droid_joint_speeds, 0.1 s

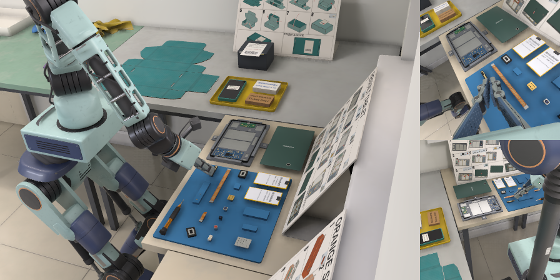R joints 52 33 27 124 40 39 -132, 439 -27 834, 22 58 -78, 94 -35 0, 3. Torso joints 283. Base. Camera 889 -959 1642, -35 75 -57, 93 37 -8

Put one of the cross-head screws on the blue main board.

[-0.38, -0.11, 0.21, 0.16, 0.05, -0.26, 0.22, 0.96, 0.000, 0.000, 0.000, 0.00]
